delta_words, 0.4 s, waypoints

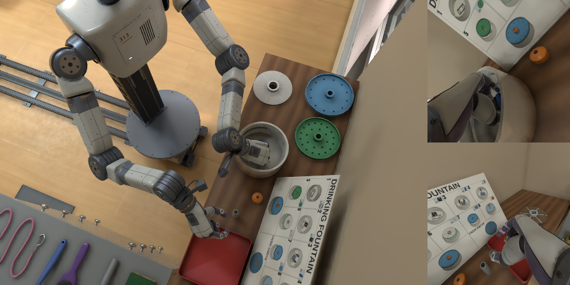R -3 1004 96, 67 74 7, 10 0 -99, 21, tips 15 22 124, 15 71 125, 6 44 74, -10 40 66, -22 39 59. L 122 1131 342, 12 96 24, -94 3 35, 32, tips 14 -14 124, 15 -79 125, 6 -43 73, -10 -42 63, -22 -40 58. Base. Camera 1177, -3 94 34, 100 4 0

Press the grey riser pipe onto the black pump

R right 8 down 8 away 8 tipnear 1 tipleft 4 open 1t500499500i500500500m499500500r500500499l500500500 L up 20 tipnear 4 ccw 1 tipleft 1 open 1t500500500i500500500m500500500r500501502l500500501 B500500500
